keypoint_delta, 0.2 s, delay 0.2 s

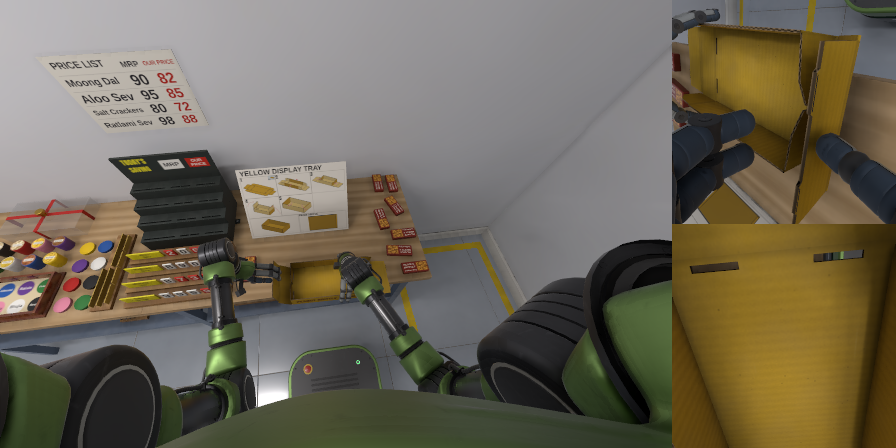R 22 904 322, -14 99 -1, 11 1 -99, 126, tips 0 -87 138, 12 86 139, -12 86 140. L -218 824 292, 70 71 5, -71 70 -8, 37, tips 0 29 146, 12 -26 146, -12 -26 146. Base. Camera 945, 0 85 53, 100 0 0

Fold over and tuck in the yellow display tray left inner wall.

R500504499501501499501499499t500504502i500496502m500499500 L450523496495503495492513495t500498500i500500500m500500500 B500500500
